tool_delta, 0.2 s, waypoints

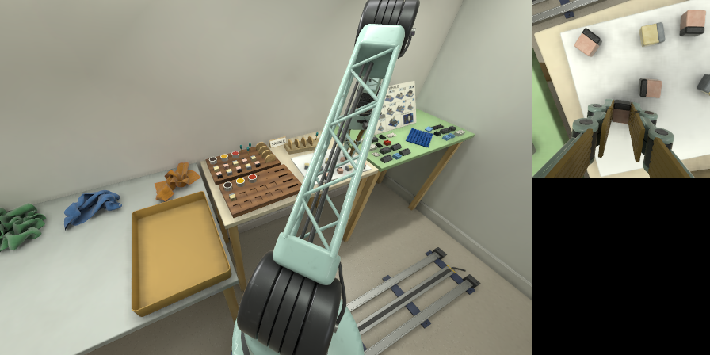R 461 694 981, 0 100 0, -100 0 1, 24. Base. Camera 738, 0 67 74, 100 0 0

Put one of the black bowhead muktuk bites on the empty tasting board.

R500500498500500500499 B500500500
